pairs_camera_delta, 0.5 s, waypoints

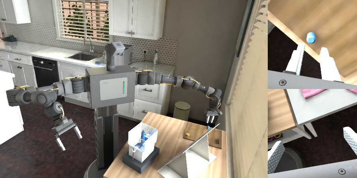R -349 300 1060, 45 89 7, -53 34 -78, 110. L 662 284 1655, -5 90 43, -99 3 -16, 29. Base. Camera 1016, 4 -91 -42

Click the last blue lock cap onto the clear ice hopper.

R: position x=+0 y=+0 z=+0 | L: position x=+2 y=+48 z=+21 rotation rx=-0.4 ry=+0.2 rz=-0.4
